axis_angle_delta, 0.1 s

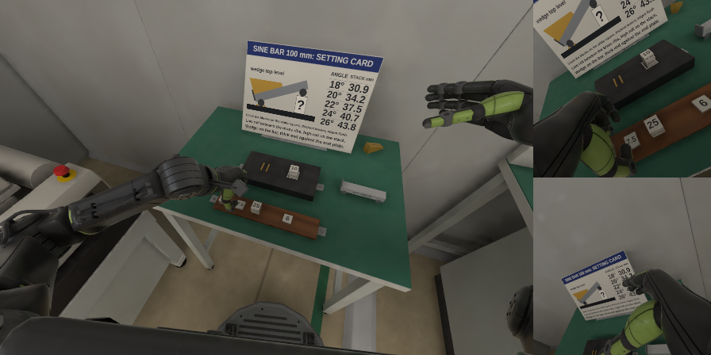R 446 -249 1130, 37 84 -39, 91 -42 -4, 96, tips 15 -12 123, 21 106 124, 4 106 125, -13 107 122, -28 104 102. L 409 110 849, -4 -16 -99, -97 23 0, 22, tips 16 -21 107, 17 -72 107, 6 -43 74, -10 -40 66, -21 -39 60. Base. Camera 97 6 1333, 63 6 -78, 9 -100 0

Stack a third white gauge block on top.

right position: 0.0 0.0 0.0
left position: -0.2 -0.1 -1.9; rotation: 0.64 0.47 -0.61 0.1; gripper: 2.2; thumb: 0.0 0.0 0.0; index: 0.0 0.0 0.0; middle: 0.0 0.0 0.0; ring: 0.0 0.0 0.0; little: 0.0 0.0 0.0
base: 0.0 0.0 0.0
